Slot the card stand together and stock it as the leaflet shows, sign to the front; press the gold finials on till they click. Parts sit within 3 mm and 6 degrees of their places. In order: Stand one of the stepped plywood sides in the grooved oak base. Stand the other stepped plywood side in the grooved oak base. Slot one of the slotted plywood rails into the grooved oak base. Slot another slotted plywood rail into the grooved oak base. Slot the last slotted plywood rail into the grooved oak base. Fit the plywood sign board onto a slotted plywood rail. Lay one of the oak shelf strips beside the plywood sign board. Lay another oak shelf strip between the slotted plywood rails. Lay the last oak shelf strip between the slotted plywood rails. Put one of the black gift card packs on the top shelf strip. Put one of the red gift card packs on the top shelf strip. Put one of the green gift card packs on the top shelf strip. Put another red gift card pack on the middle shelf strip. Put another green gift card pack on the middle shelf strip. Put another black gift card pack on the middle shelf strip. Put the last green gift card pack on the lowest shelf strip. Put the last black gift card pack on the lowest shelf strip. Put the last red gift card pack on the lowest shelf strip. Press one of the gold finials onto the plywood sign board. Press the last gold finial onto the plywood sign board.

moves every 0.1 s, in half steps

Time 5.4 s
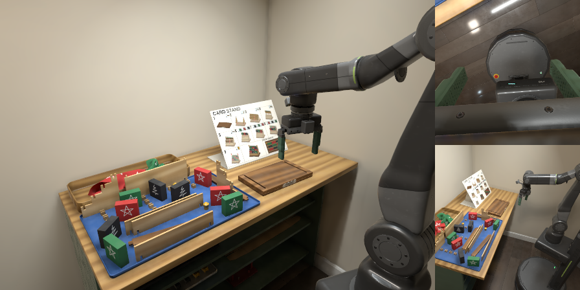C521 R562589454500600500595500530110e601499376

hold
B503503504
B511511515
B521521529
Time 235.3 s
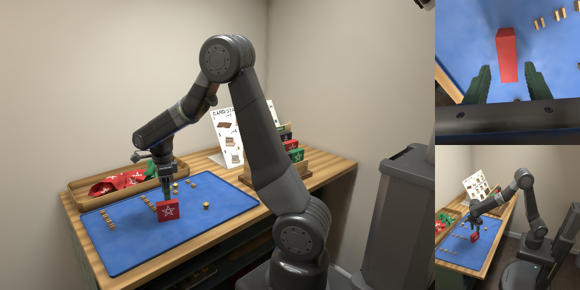C521 R453629463500600500469500595044e506511415

R503538499
R503538499
R503534499
R500526500
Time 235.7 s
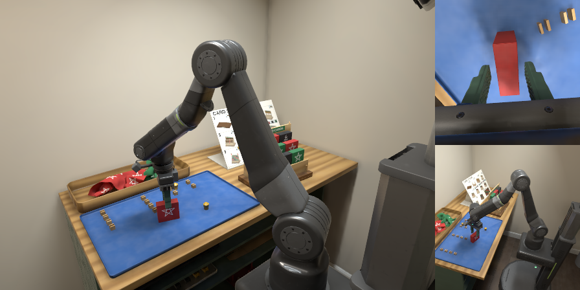C521 R453637463500600500469500595044e502514417

R503514499
hold
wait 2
R501498498500500500460
R501498498500500500460
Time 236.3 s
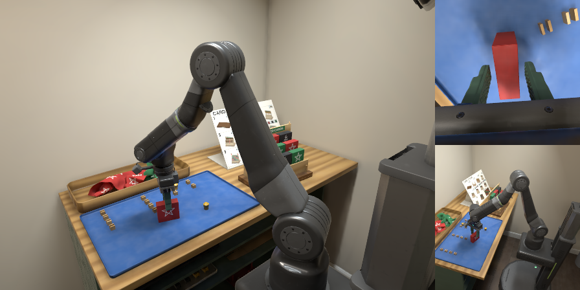C521 R453639463500600500469500595044e501515418

R503498499500500500460
hold
R503498499500500500468
hold
R501496498
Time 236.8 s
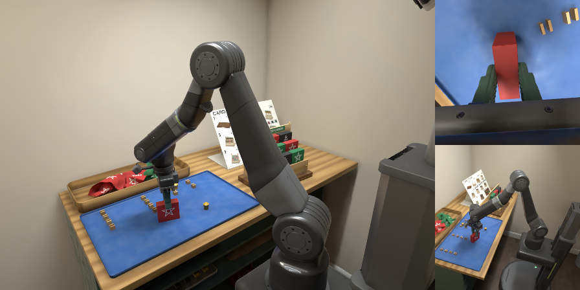C521 R453638463500600500469500595026e501515418

R503478499
R511456505
R547446519502496501500
R588444534503494502500
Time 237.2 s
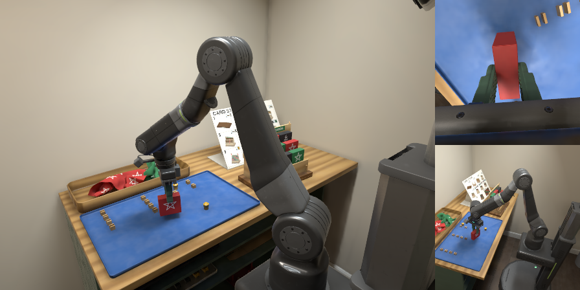C521 R457631465500600501468499595026e507511416

R614450545503492502500
R623456550504492501500
R624460551506492502500
R625462550506492502500
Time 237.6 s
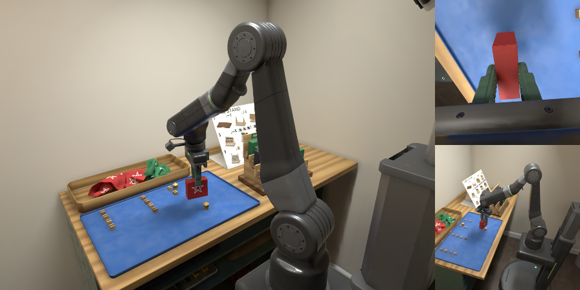C521 R482621475497600504462496592026e524505414

R627464551507492500500
R627466551506490499500
R627468551504490501500
R628470553506492502500
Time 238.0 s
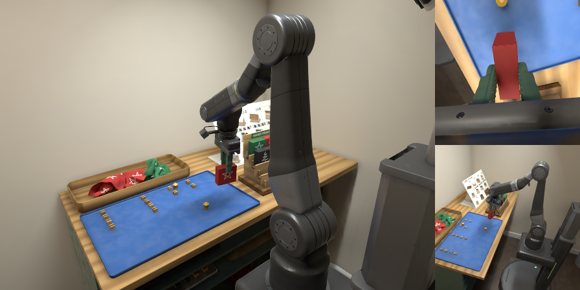C521 R509614486495600507456492589026e537502411

R626472557506492502500
R624476558504490501500
R624484563504490501500
R621492568507492500500
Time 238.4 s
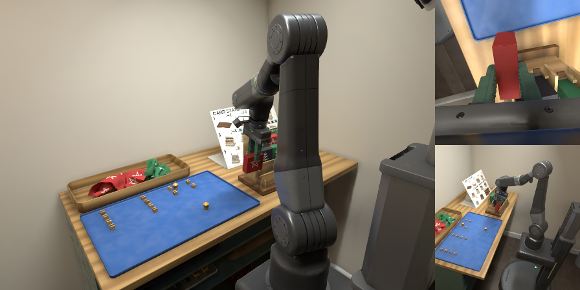C521 R536609499493599510450488586026e543502414

R604510574507492500500
R580528575504494501500
R545536559503496499500
R515534536
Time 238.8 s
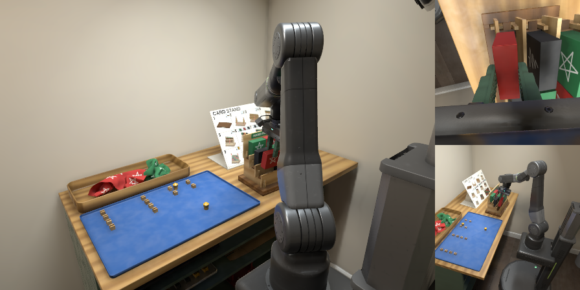C521 R553614513491599512447485583026e547506428

R499520516
hold
hold
hold
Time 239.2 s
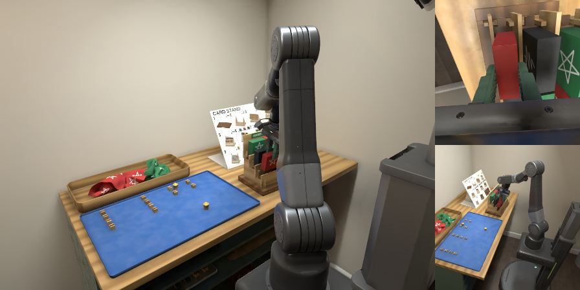C521 R553617516492599513446484583026e547507431

hold
hold
R495498497
hold
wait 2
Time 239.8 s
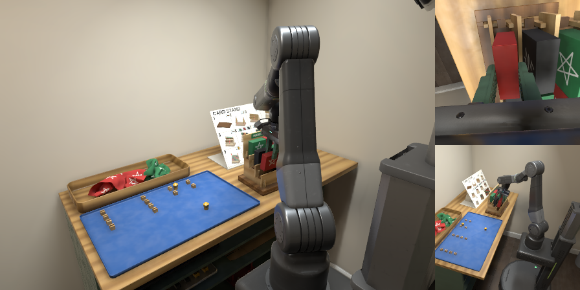C521 R553617516492599513446484583026e546507431

R501506496499500502500
R502514494
R501522496
R499524497
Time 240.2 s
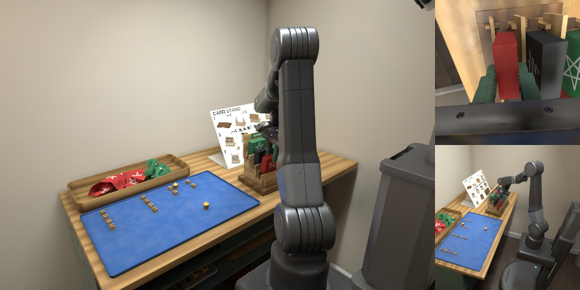C521 R553620515491599512447485583026e547508433

R499524497
R499518497
R499510497
hold
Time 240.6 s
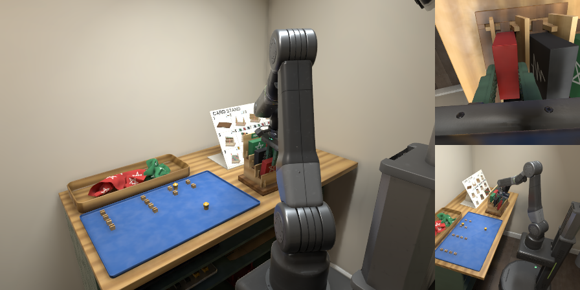C521 R553624515491599513447485583026e546509435

hold
hold
hold
R498500499501500503510
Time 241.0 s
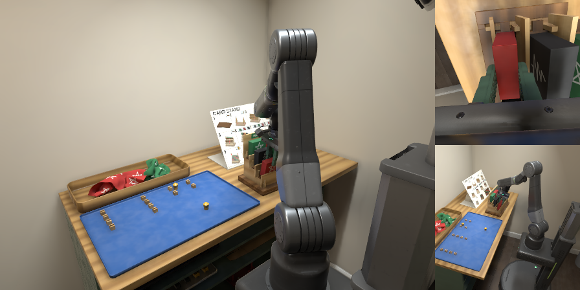C521 R553624515491599513447485583026e546509435

R498500499501500503505
hold
hold
hold
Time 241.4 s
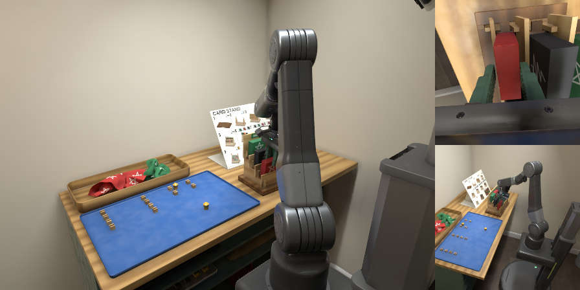C521 R553624515490599513447484583031e547509435

hold
R501490498
R503476495
R500456493
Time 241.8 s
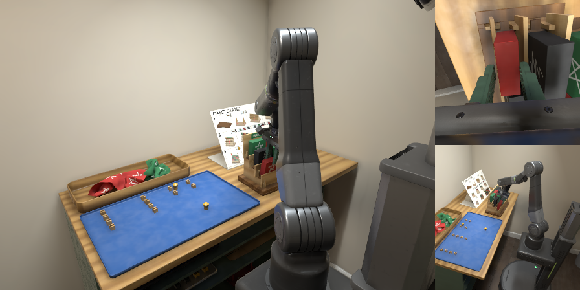C521 R553621515490599513447484583031e547508434

R494438491
R470438480497500501500
R437452461492502502500
R408480446489504505500
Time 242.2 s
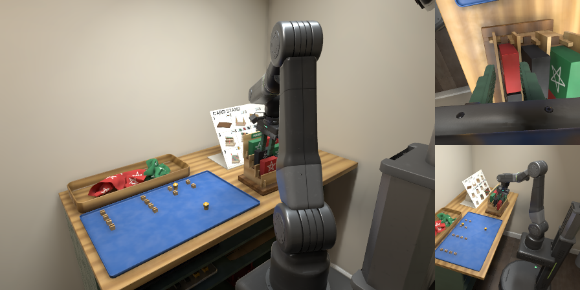C521 R544609509489599509448486584031e545505425

R396512440488504507500
R394536439487502506500
R396550440488502507500
R397556441488504507500
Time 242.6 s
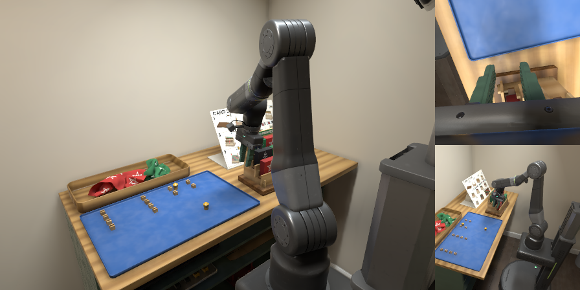C521 R521618496485599501450491586031e539504421

R399558443489504505500
R401560444488504507500
R401560444488504507500
R405558444490502508500
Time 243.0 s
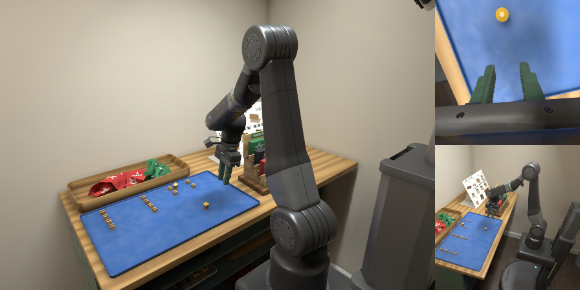C521 R500630485482598494453497588031e530506425

R412552449491502506500
R431542459492504504500
R451528472495502504500
R474514485
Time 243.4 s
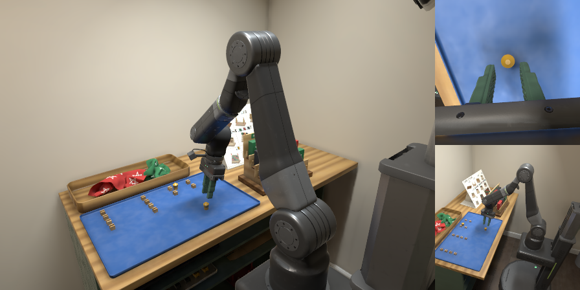C521 R487638477479597489454500589031e522510428

R490506493
R499500497499500502500
hold
hold
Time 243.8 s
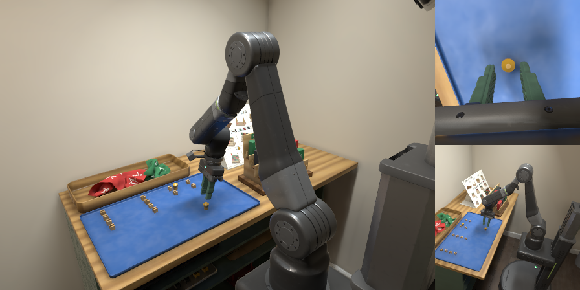C521 R486639477479597489454500589031e521510428

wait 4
R503512499500500500504
R503526499
R500534500
R500534500
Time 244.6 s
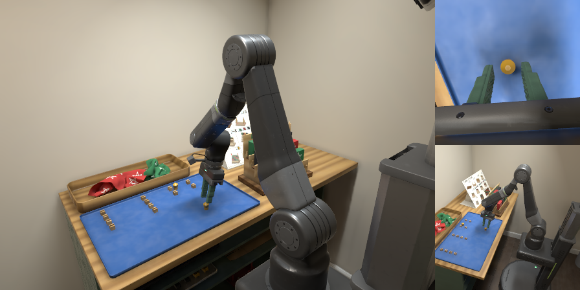C521 R486643477479597489454500589035e519512431

R501530498
R501524498
R501512498
hold
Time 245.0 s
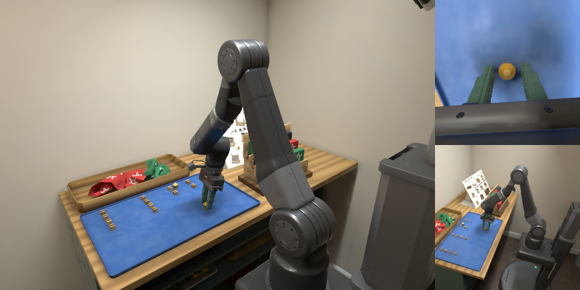C521 R486649477479597489454500589035e516514435

hold
R501498498502500501465
hold
R501500498500500500500
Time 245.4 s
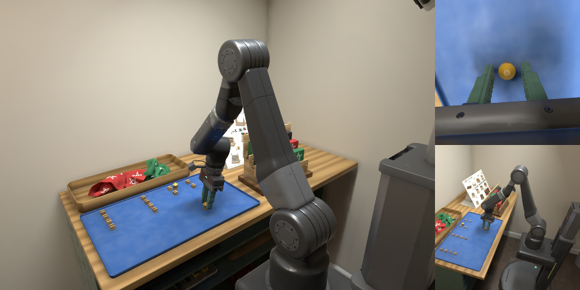C521 R486649477478597489454499589035e516514434

hold
hold
R501498498
R501494498
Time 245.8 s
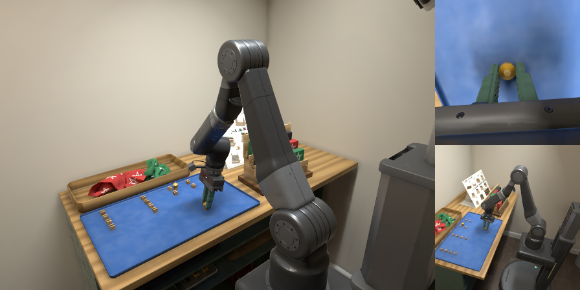C521 R486649477478597489454500589020e516514435

R501478498
R503456499
R513426509500506500500
R524402521500512500500
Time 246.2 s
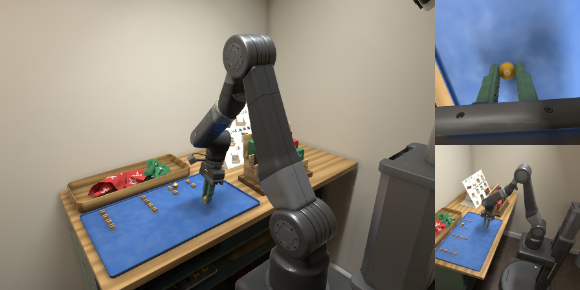C521 R487640478478597489456500590020e521510429

R541396539500518500500
R558402553500524500500
R572410565500530500500
R578418571500534500500
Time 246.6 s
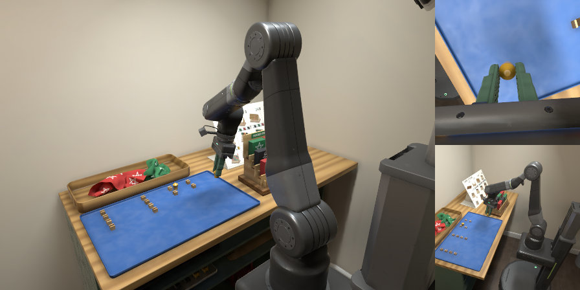C521 R499618489476597494472499596020e533505421

R580428575498536499500
R583434577498536499500
R586438581500538500500
R587442582501538498500
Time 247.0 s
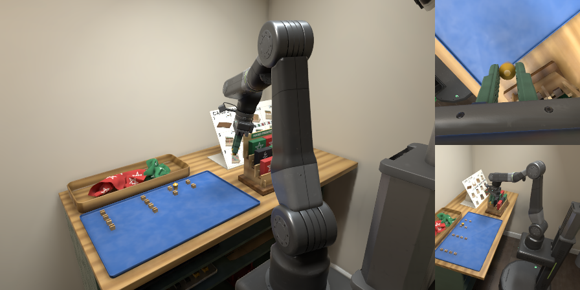C521 R517603506475597500500500600020e540505423

R587446582501540498500
R588448580500540500500
R592450582500540500500
R591452584501540498500
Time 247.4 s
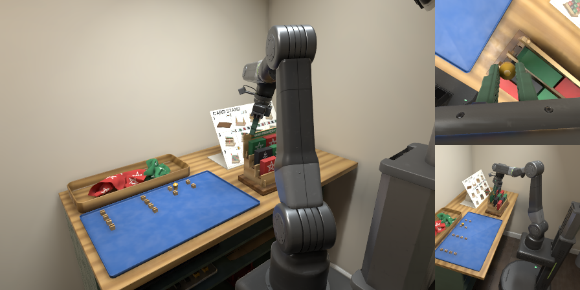C521 R536592524476597507529501596020e545507431

R591456584501540498500
R593458584501540498500
R595460585500542500500
R595464585502542501500
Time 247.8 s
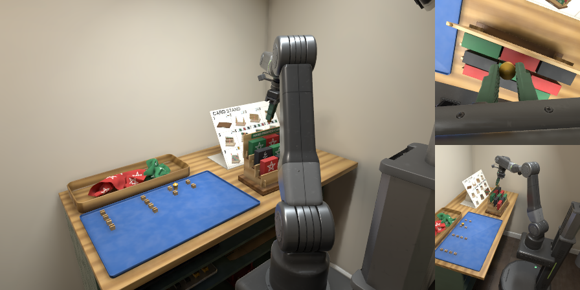C521 R557583543480597513557501582020e550514445

R596474587503542499500
R595486585501540498500
R585510575501538498500
R571530564503532499500
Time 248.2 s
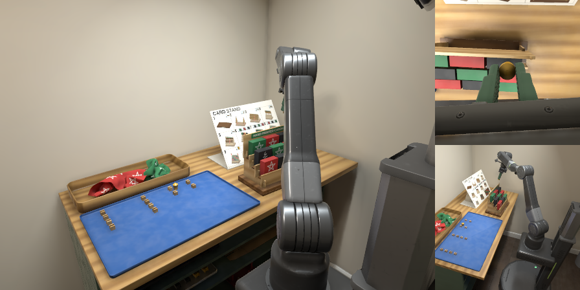C521 R577580561485597518579501561020e558526461

R542538538502520501500
R517534514500508500500
R502518501
R499506497
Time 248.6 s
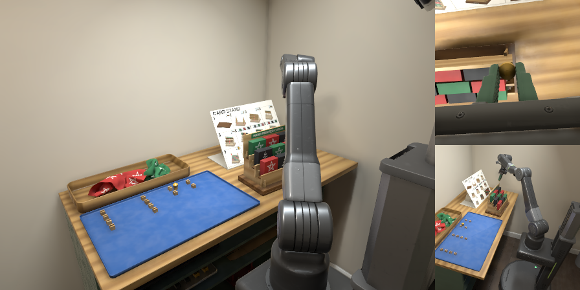C521 R583587567487597520584500554020e561531467

hold
hold
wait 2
R498496496
hold
